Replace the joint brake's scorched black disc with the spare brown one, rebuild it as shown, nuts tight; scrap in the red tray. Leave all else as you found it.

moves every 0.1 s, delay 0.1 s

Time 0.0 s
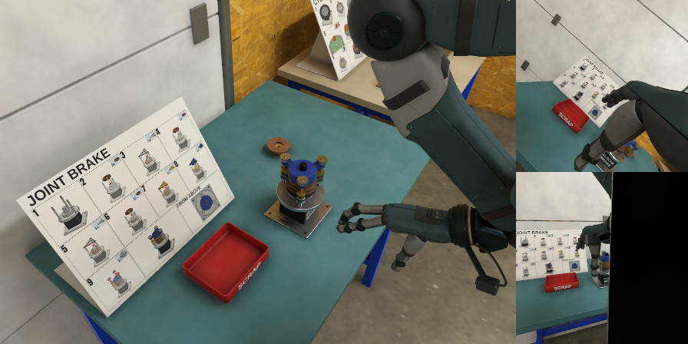C544 R548645353456588516420453539096t515488623i521606624m504606625e538548362

hold
B500500498
B500500493
B500500485
B500500476
B501500468
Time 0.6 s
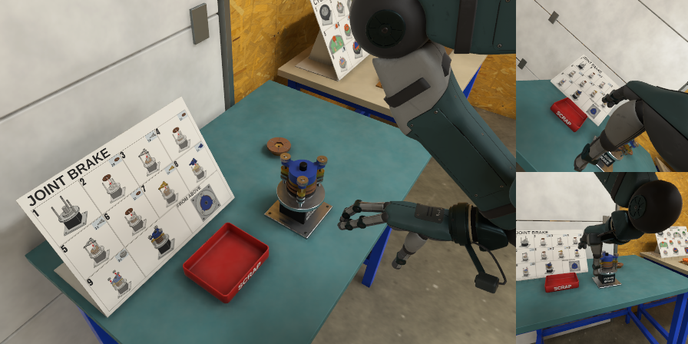C544 R549645356457588518422454542096t515488623i521606624m504606625e539548365

B501500461
R500500501 B501500455
B500500448
B501500442
R501500500 B501500436
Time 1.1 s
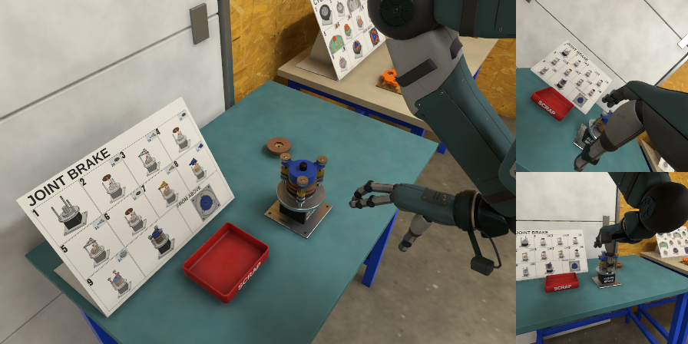C544 R557645368460588525430454554096t515488623i521606624m504606625e549548379

B501500431
B501500425
B501500422
B501500419
B501500416
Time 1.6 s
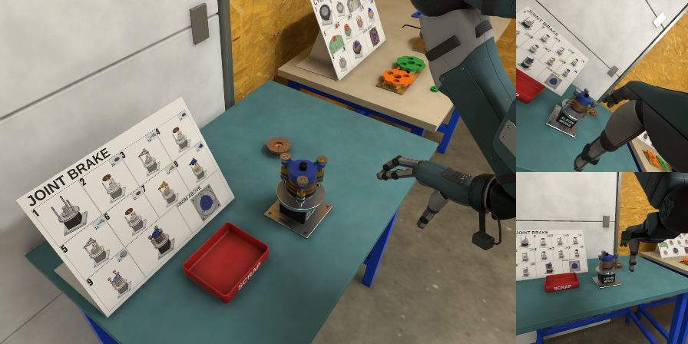C544 R573645384468588534447454571096t515488623i521606624m504606625e568549397

B501500414
B501500412
B502500411
B502500411
B501500412
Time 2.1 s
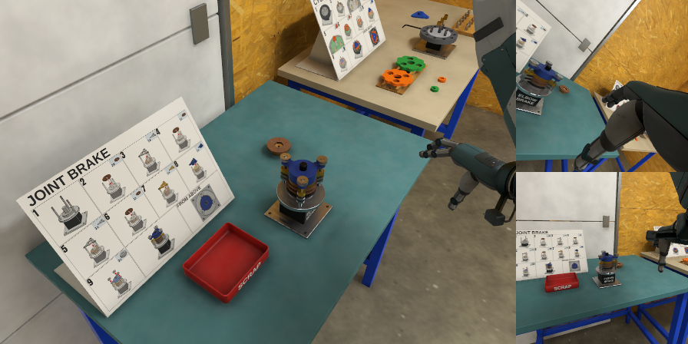C544 R597645396481588542472454584096t515488623i521606624m504606625e596549410

B501500414
B501500416
R501500500 B501500419
B501500423
B501500427
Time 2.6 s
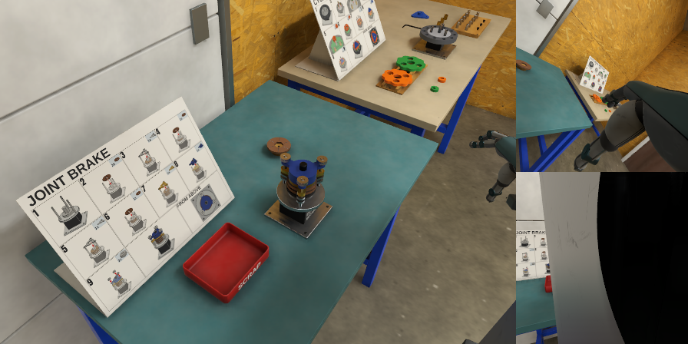C544 R622645401494588546498454589096t515488623i521606624m504606625e625549414

R500499500500500500500 B501500432
B501500437
B501500443
B501500450
B501500457
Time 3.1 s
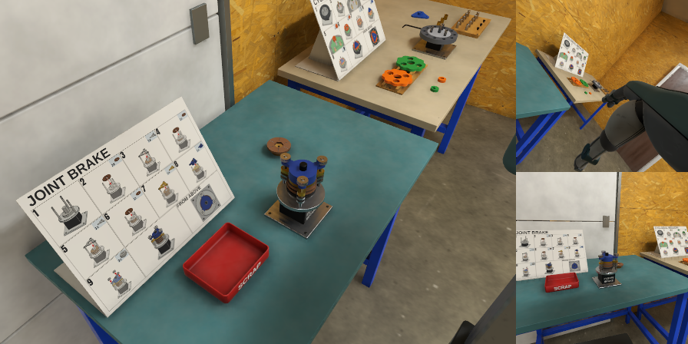C544 R639644400504588546516454587096t515488623i521606624m504606625e643548413

B501500464
B500500471
B500500479
R499500499 B500500487
hold
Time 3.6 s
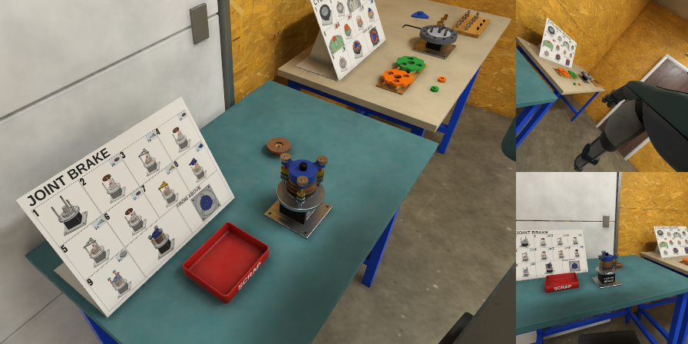C544 R648644398509588546525454585096t515488623i521606624m504606625e655548409

B503500504
B507500514
R500500501 B512500525
B517501535
R500500501500500500500 B522501545
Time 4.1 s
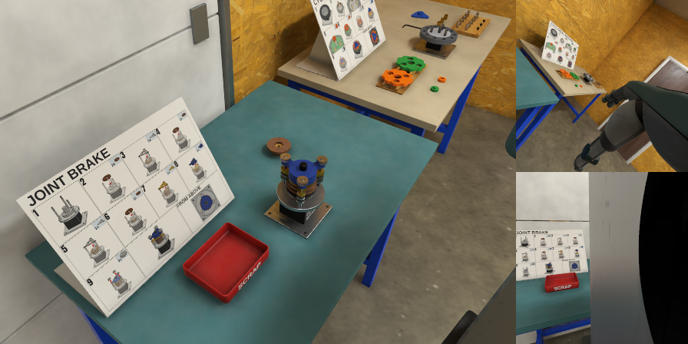C544 R646644402506588546520454586096t515488623i521606624m504606625e653548414

B526501553
B530502560
R499500500 B533502568
B536502573
R499501500500500500500 B538503577
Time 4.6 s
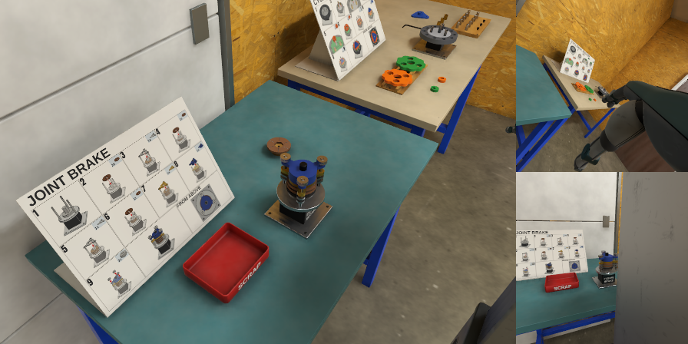C544 R638644416495588546500453589096t515488623i521606624m504606625e641548429

B541503582
B542503583
B542503584
B541503585
B540503583
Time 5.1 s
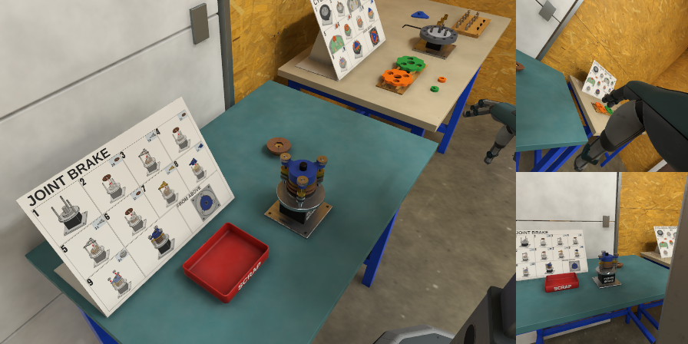C544 R622645432481588543474453585096t515488623i521606624m504606625e622549446

B539503579
B537503575
B534503568
R500499500 B531502562
B527502553
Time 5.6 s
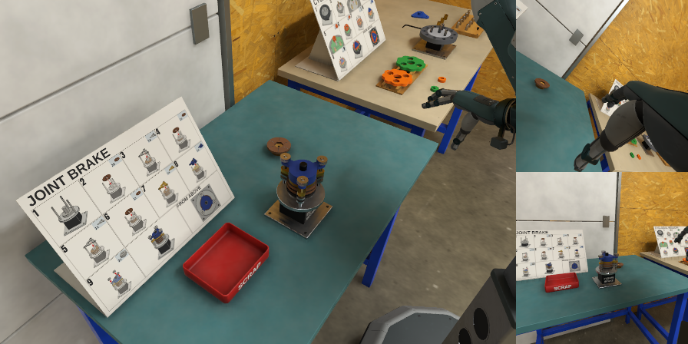C544 R605645441471588536453454575096t515488623i521606624m504606625e601549455

B523502545
B518501536
B513501526
B508501516
R501500500 B503501508
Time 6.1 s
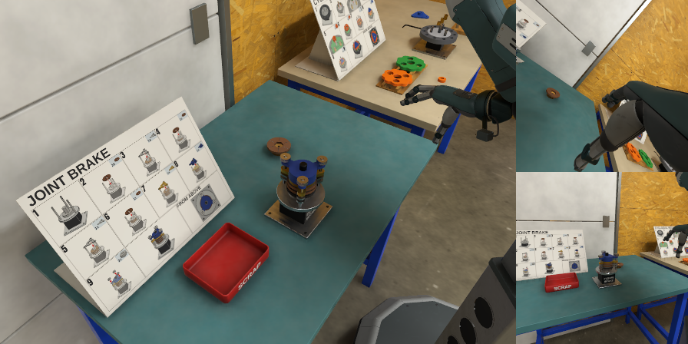C544 R597644445467588533444454569096t515488623i521606624m504606625e591548457

R501500500
hold
hold
hold
B500500500
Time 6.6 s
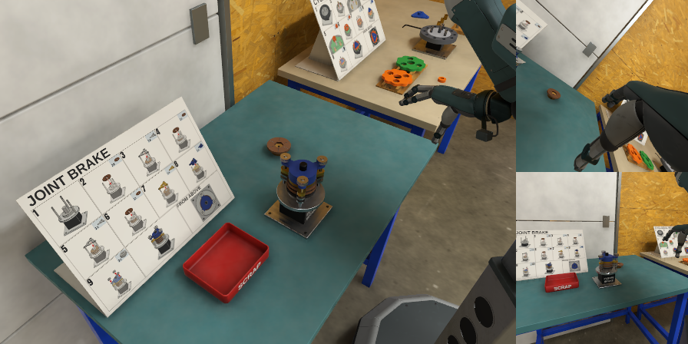C544 R597645444467588533444453569096t515488623i521606624m504606625e591549457

Rm500498500
Ri498500500m500481499
Ri496500500m500456485
Ri495500500m501446462
Rm502460457
Ri498500500m502483470
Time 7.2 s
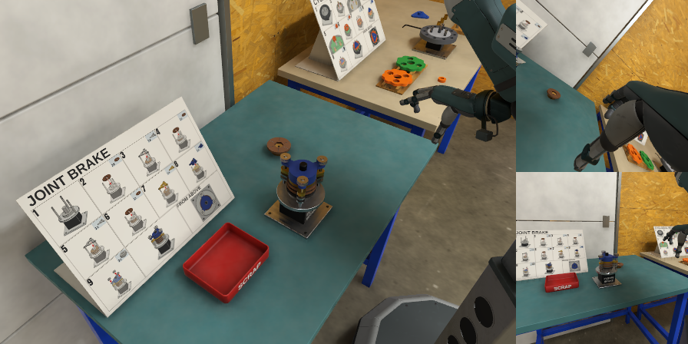C544 R597645444467588533444453569080t515488623i517606624m504560608e591549457

Rm501496488
Rm500499494
Rt500501500i500499500m500500495
R495499501500498499500t500512501i500489501
R488498503500496497500t500513501i500487501
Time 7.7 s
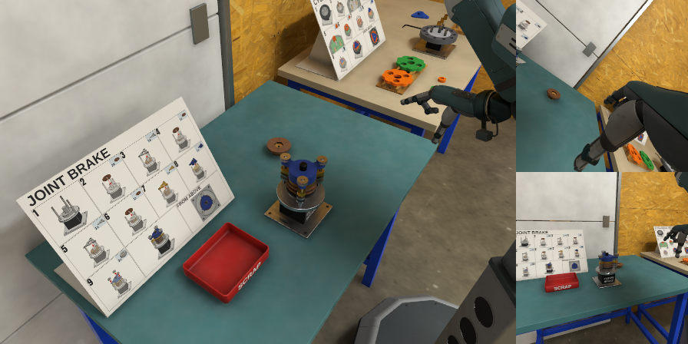C544 R597645444467588533444454569069t515489623i516604624m506544575e591548457

R478497505500493495500t500513499i500485495
R470496507500491493500t500511493i500486487
R464493507500489491500t500513485i500487484
R459490505500487490500t501511485i501490489
R457486501501486490500t501510489i500497495
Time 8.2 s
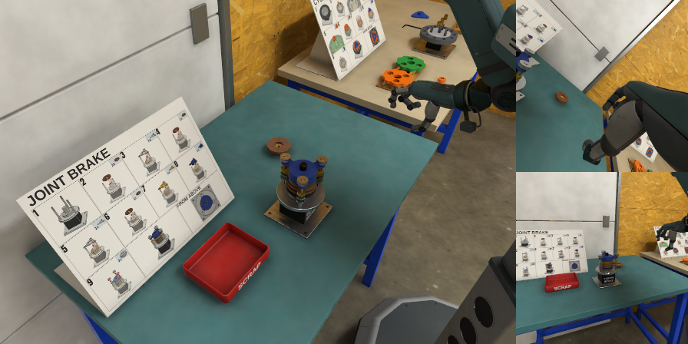C544 R583643448473592528429461559033t516513614i516578610m506544574e583528450

R456483498501485490500t500504495i500498498
R458480494501485489500t500504498i500498499
R460477491501485490500
R462474487502485490500t500501500i500499500
R465472484502485491500
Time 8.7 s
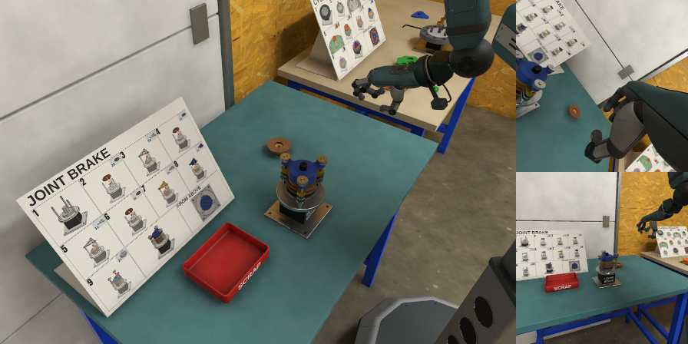C544 R562633445483595525411475537024t516520606i516574607m506544574e580501435

R468470481502486491500
R471468478501486491500
R473466476502486491500
R477465474502486491500
R481466474502486492500
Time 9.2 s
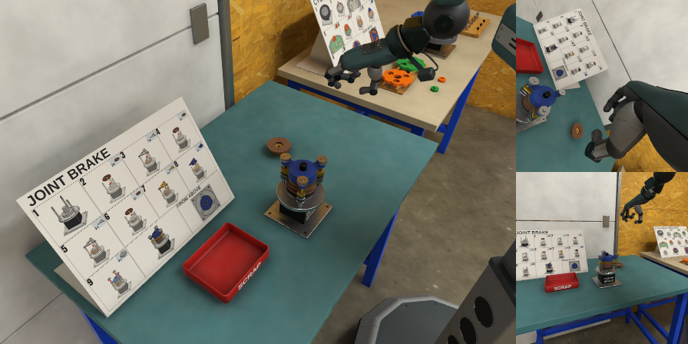C544 R547617435492596526401489511024t516520606i516574607m506544574e588479418

R485469475502488493500
R489474479502490495500
R492480483501492496500
R495487489501495497500
R497494495
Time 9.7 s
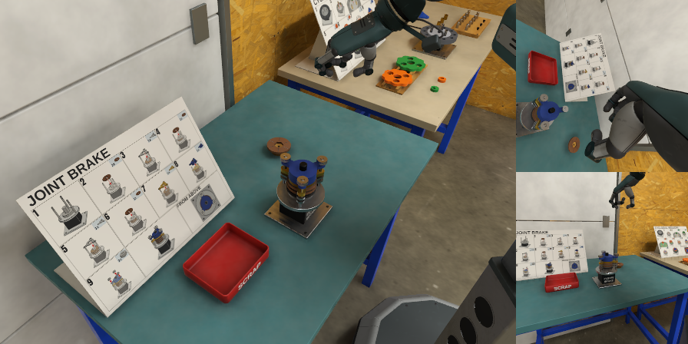C544 R541604426497596528400499493024t516520606i516574607m506544574e596469409

hold
hold
hold
R500502499
R500506499e500506500
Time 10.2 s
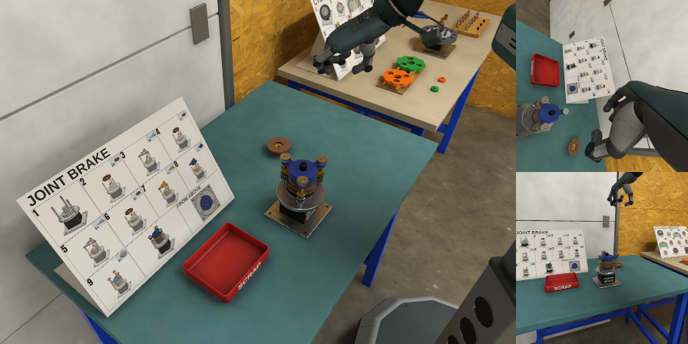C544 R540603425498596528400500491024t516520606i516574607m506544574e597468408

R500513500500500500500e501513500
R501519500e502519500
R501523500e499523500
R500528500e495526502
R500526500e496525501
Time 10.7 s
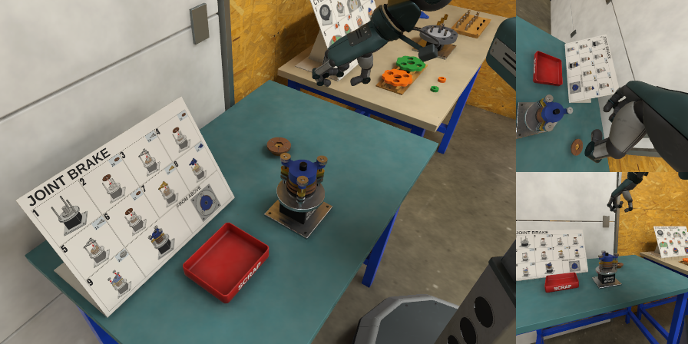C544 R541612424498596528400500491024t516520606i516574607m506544574e596478409

R500523500e499523500
R500521500e501521500
R501521500e500522500
R500521500e500522500
R500522500e500522500
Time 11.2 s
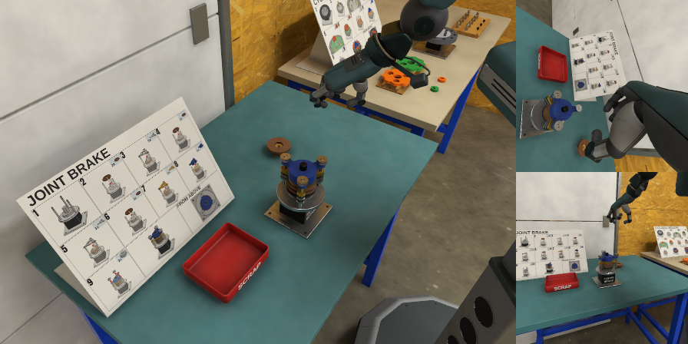C544 R540624424498596528400500491024t516520606i516574607m506544574e595489409

R500522500e500522500
R501521500e500521500
R500520500e501520500
R500522500e500522500
R500522500e500522500
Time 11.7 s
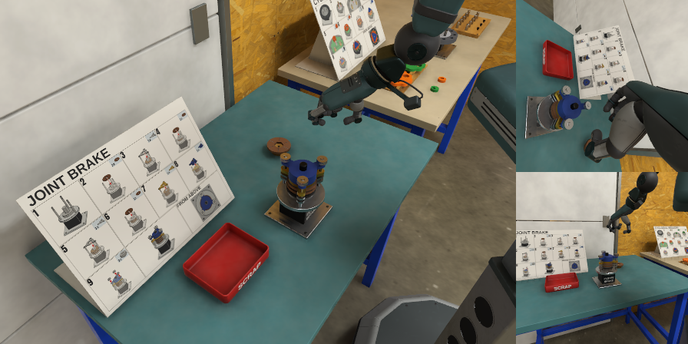C544 R540635424498596528400500491024t516520606i516574607m506544574e595501409

R500521500e501521500
R500518500e503519499
R501514500e506516498
R501508500e505510499
hold
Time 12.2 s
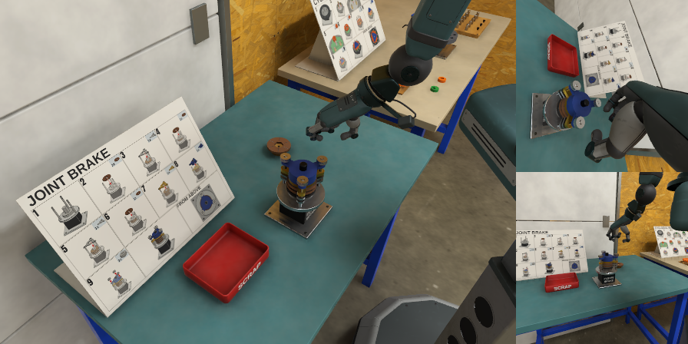C544 R540645424498596528400500491024t516520606i516574607m506544574e597509408

hold
hold
hold
hold
R499501500498503501500
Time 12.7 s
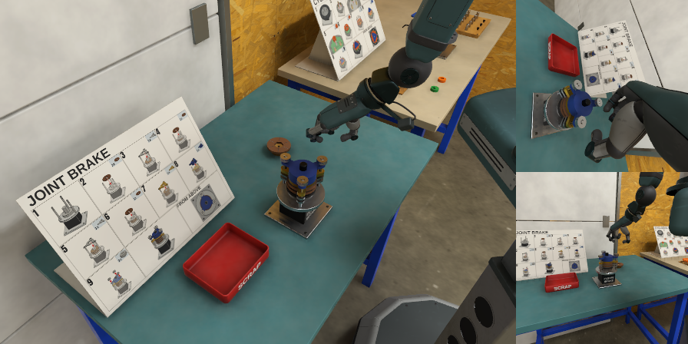C544 R540645424498596528400500491024t516520606i516574607m506544574e597509408

R499502501496506501500
R499503502493509502500
R498504502492512503500
R498505502490514503500
R498506502489515504500
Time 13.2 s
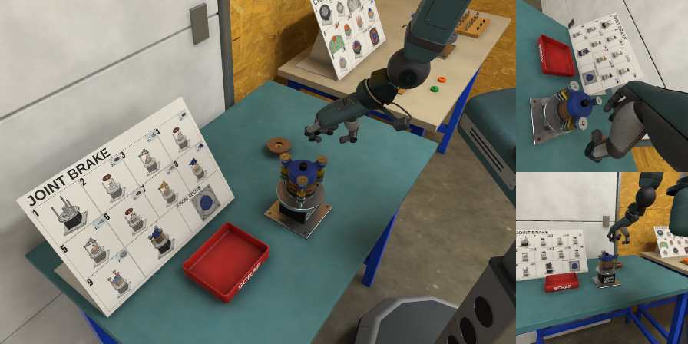C544 R540646425498598518400496506024t516520606i516574607m506544574e595511410

R498507503489516504500
R498507503488516504500
R498506503488516504500
R498506503489516504500
R498506503489516504500
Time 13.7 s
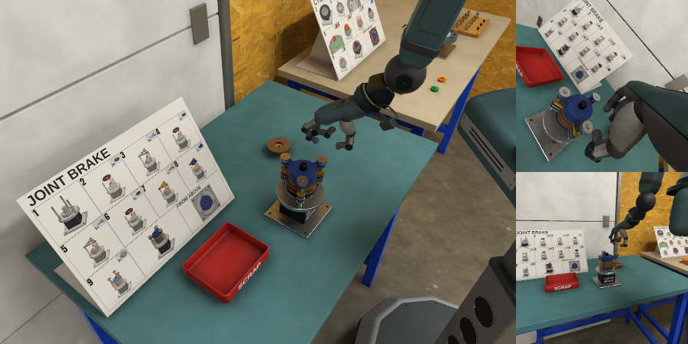C544 R538650425493600498407494535024t516520606i516574607m506544574e592514412

R498506503489516504500
R499507502489515505500
R499506502489515505500
R499506502490513504500
R499504503492510503500
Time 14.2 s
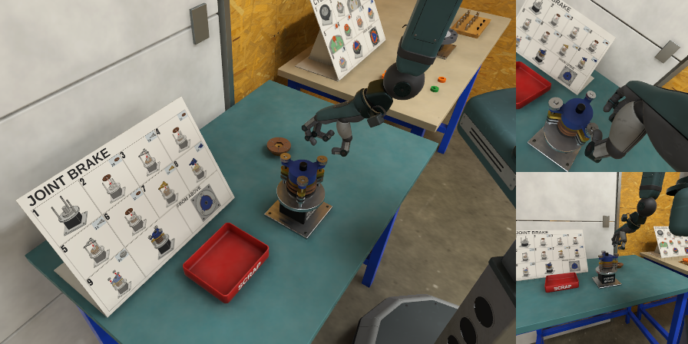C544 R537653426483597482420497560024t516520606i516574607m506544574e589518415

R500503502495507502500
R500502501496505501500
R500502500498503501500
hold
hold
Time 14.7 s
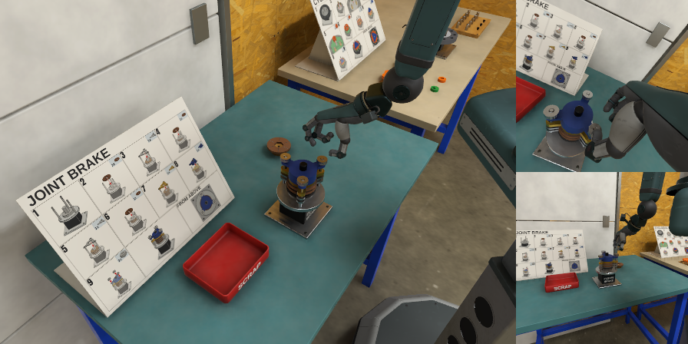C544 R536654426478595476427500568024t516520606i516574607m506544574e588519415

hold
R502509501
R503519502500500499500
R503522502
R501517501
